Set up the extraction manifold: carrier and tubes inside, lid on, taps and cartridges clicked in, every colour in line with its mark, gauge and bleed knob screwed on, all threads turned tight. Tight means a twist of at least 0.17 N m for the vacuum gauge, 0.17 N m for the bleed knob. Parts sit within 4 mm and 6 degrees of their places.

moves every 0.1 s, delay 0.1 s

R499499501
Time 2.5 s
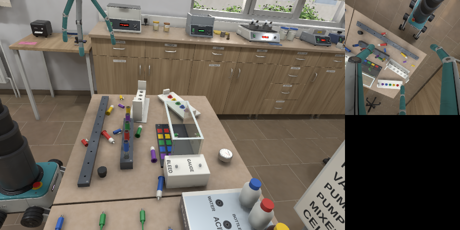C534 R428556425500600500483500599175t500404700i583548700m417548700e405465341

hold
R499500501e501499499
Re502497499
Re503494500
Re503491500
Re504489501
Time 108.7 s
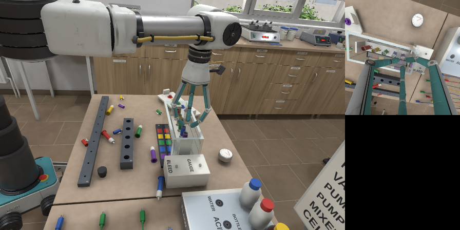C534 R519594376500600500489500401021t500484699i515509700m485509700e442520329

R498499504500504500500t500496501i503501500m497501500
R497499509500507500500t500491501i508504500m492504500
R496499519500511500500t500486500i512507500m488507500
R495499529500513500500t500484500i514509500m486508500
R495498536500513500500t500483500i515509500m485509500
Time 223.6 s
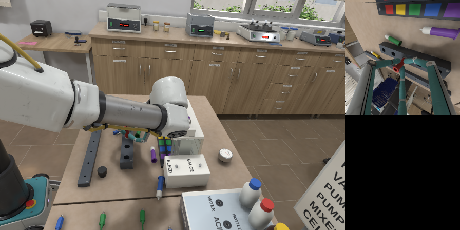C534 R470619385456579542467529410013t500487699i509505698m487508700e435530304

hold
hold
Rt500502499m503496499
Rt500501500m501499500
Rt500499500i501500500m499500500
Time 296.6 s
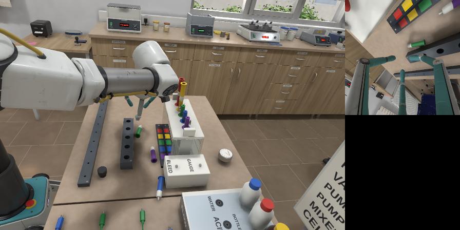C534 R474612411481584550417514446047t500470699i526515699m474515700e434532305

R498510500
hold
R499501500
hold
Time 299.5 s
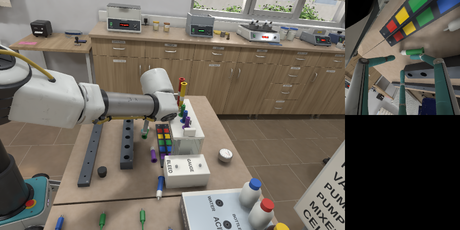C534 R480623411482583552417516446053t500468699i532515700m472516700e434537310

R498476500i497501500
R498483501
R498490501
Ri498500500
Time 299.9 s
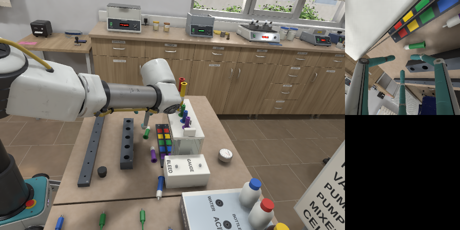C534 R480617411482583553417516446052t500468699i529517700m472516700e435534308

hold
hold
hold
R500499497501495496500t500502501i497498500m503499500
R501499494503489491500t500507501i495497500m508496500
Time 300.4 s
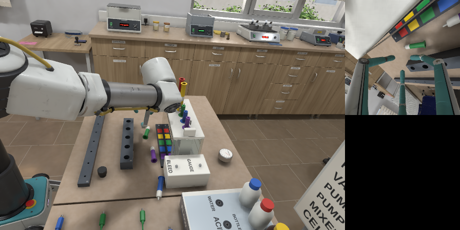C534 R480616411482583553418517445050t500468699i527516700m472516700e435534308

R503499488505480484500t500510500i495497499m505497500
R504499484506474479500t500506500i495497500m504497500
R505499481507470476500i498499500
R506498479507468475500t500507498i490494497m511494497
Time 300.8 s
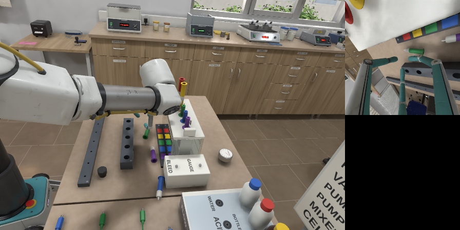C534 R482616406485583553441536428035t500477700i521513700m479512700e433534304

R506499478507467475500t500501500i498498500m502499500
R506499478506467475500t500506498i493496498m506497498
R505499481505470476500t500497501i503502502m496502502
R505499484504473478500i502501501
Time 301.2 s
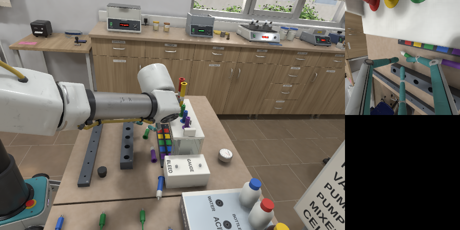C534 R485616399489583554483552417023t500482698i515509698m484509698e431534298

R503500487503479483500m497502501
R502500491503484488500
R501499495502490493500
R500499498501495496500
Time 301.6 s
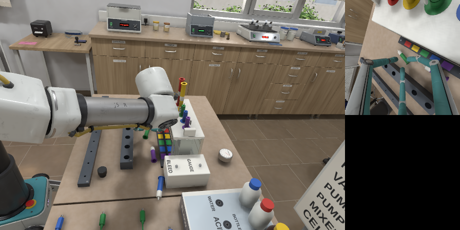C534 R486617395492583555510556418030t500478700i518511700m481511699e429534296

hold
hold
hold
R498503503
R497507506501499499500
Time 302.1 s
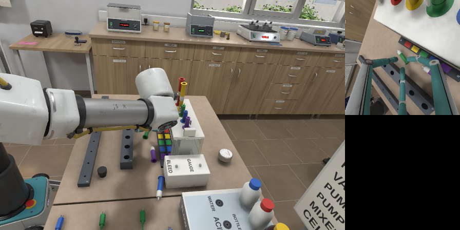C534 R486617395492583555512556418030t500478700i518511700m481511699e429534296

R497514510502498498500
R497519513504498498500
R497522515504498498500
R496523513504498498500
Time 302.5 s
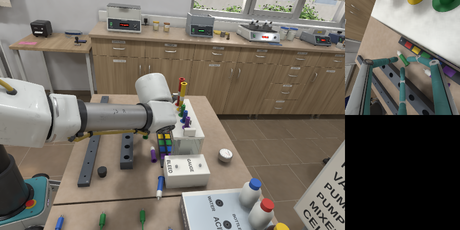C534 R486622398492581557514558420030t500478700i518511700m481511699e428538299

R497518510
R497514505
R498508503
R499505501t500502500i499499500m501499500
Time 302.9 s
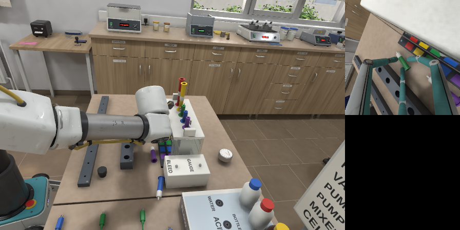C534 R485628401492580560516560422030t500478700i518511700m481511699e427542301

R499503501t500504499i494497499m505497499
R499502500t500502500i498499500m501499500
Rt500502499i497499499m502499499
R499501500t500506498i493496497m506497498
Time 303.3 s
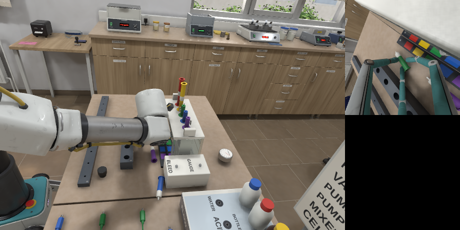C534 R485630401492580560516560422023t500481699i515509699m484508699e427543302

Rt500502500i498499500m501501501
Rt500498501i502501501m501500501
Rt500500501i498499500m501501500
Rt500505498i493497497m505498498
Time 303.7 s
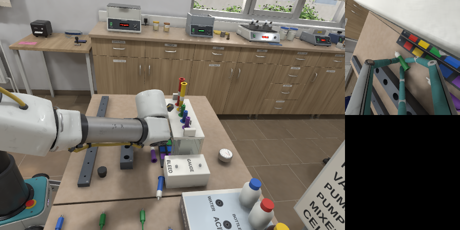C534 R485630401492580560516560422020t500482699i514507699m486507698e427543302

R498499501i493497498m506498498
R498496501t500506498i492496498m507498498
R498492500t500504499m506498499
R499483500
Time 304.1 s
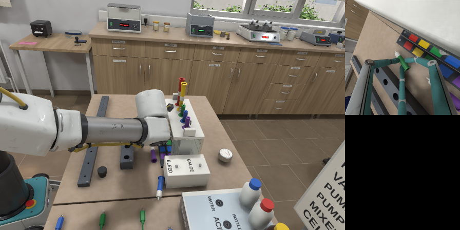C534 R485630401492580560516560422015t500486698i513507699m488506698e427542302

R499475501t500502500i491496497m506498499
R499473501m507499498
R499477501i492498497
R499485500i492499498m508499498
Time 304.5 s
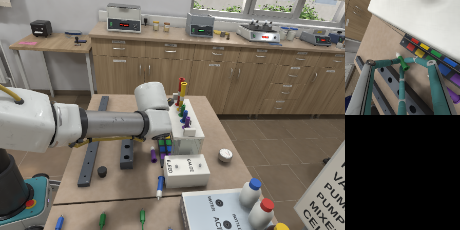C534 R485623401493580560516560422014t500487698i512505698m487505698e428539299

hold
R499495501
Ri491499497
hold
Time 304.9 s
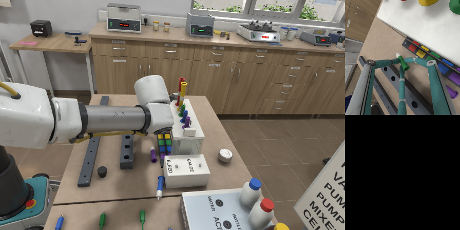C534 R485620401492580560516560422014t500487698i512506699m488506698e428538299

Rt500500501m508499497
Ri491499497m509499497
hold
R497498500499502502500t500502499i494497498m505498499
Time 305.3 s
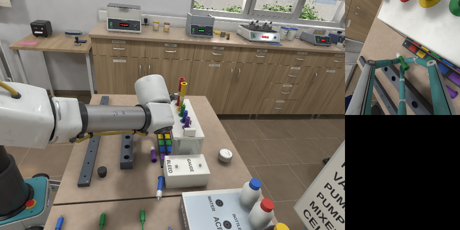C534 R485620401492580560516560422014t500487699i512506699m488506698e428538299

R496496499498507507500t500501499i495498498m504499499
R495494496495513515500t500500499i496499498m503500499
R493491494492519522500t500499500i495499499m504500499
R492489493490524527500t500501499i494498498m506499498
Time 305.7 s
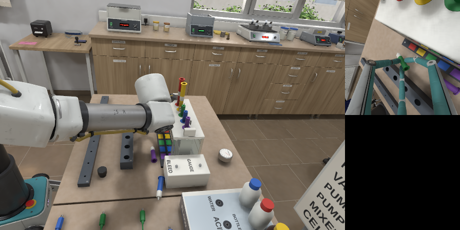C534 R484619400490581558503559419014t500487698i512506698m487506698e429537299

R491489492488526529500i493497498m506498498
R491488492486528529500
R490488492485528529500i493498498
R490488492484528528500
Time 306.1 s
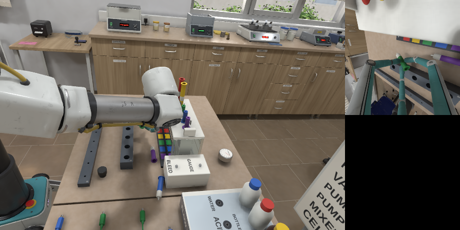C534 R481616397479583552461541418013t500488697i512505698m487506698e432533301

R491488492483528527500
R491488492482528527500
R491489492480528526500
R490489492479528525500
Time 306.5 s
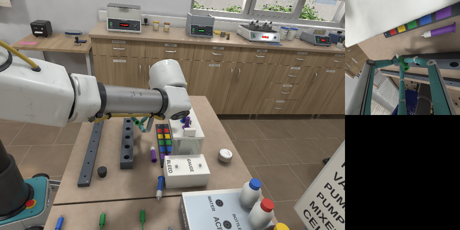C534 R478613394468583545427509432013t500488697i512505698m487505698e435530305

R490489492478528524500m506499498
R490488492477528523500
R490488492477528522500
R490489493476528522500
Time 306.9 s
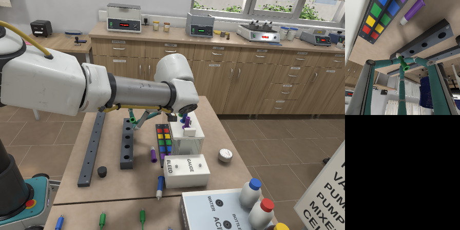C534 R474609390458583536412472461013t500488697i512505698m487505698e438527309

R491490492474528521500
R491494493476525518500
R493501495480520514500
R494507497486513509500
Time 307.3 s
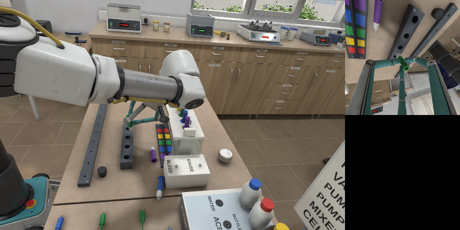C534 R471607387448581529416446500013t500488697i512505698m487505698e440526313

R496508498i493499498
R497507499
R498504500
hold
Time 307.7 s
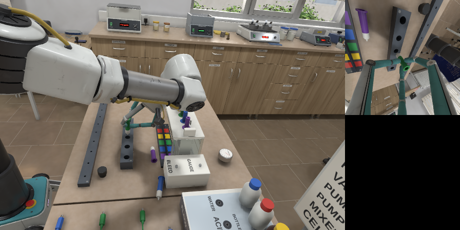C534 R470609387446580526420442512013t500488697i512505698m487505698e440527315

R499500500500500500500
hold
hold
hold
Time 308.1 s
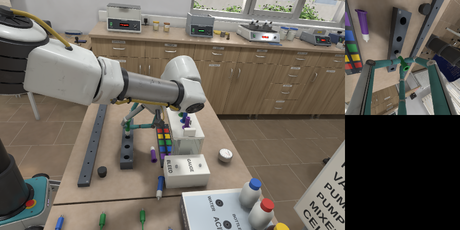C534 R470610386446580526420441512013t500488697i512505698m487505698e440527316

R498499501
R498501501499500499500
R497503501497500498500e502498503
R497504501e502497503
R498505501
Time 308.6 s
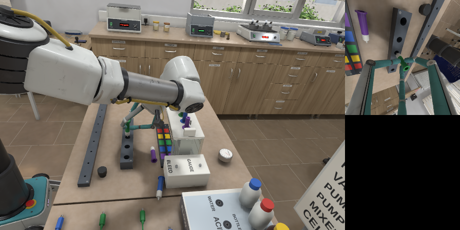C534 R470611387447581524419443513013t500488697i512505698m487505698e441527316

R498506501
R499506501499500500500
R498506500
R498506500
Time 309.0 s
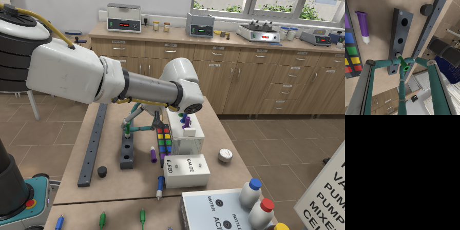C534 R470614387447581523419443514013t500488697i512505698m487505698e441527317

R498507501
R498506501
R498506501
R499506500
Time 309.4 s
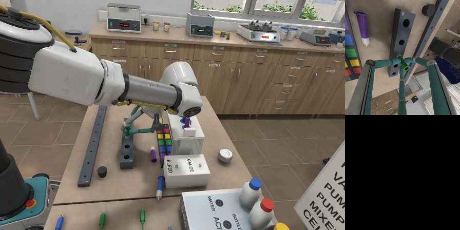C534 R469616387446581523419443514013t500488697i512505698m487505698e441528318

R499506500
R499505500
R498503500
R498502500
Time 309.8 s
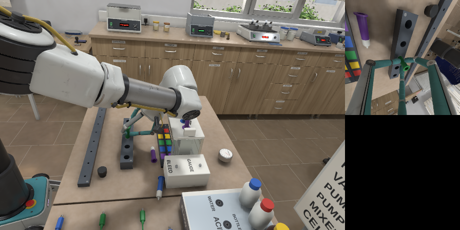C534 R470619387446581523419443514013t500488697i512505698m487505698e440529319

hold
Rt500501500
hold
hold
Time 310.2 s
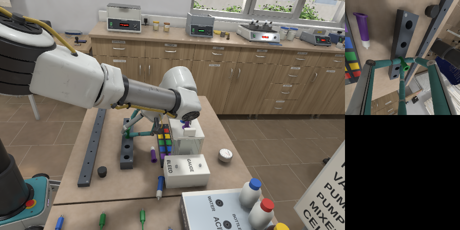C534 R470619386447581523419443514013t500488698i512505698m487505698e440530319

Ri496499499m504500499
Rt500500499i499500500m501500500
Rt500499500i501500500m499500500
Rt500498500i501501500m499501500
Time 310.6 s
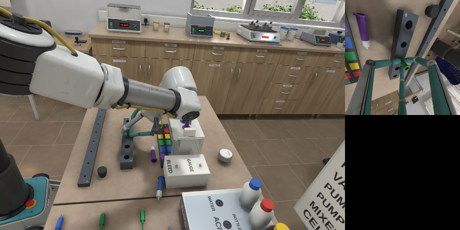C534 R470619386447581523419443514014t500487697i513505699m487506698e440530319

Rt500497501i502501500m498501500
Rt500497500i502502500m498502500
Rt500496500i504503500m497502500
Rt500496501i504503500m497503501
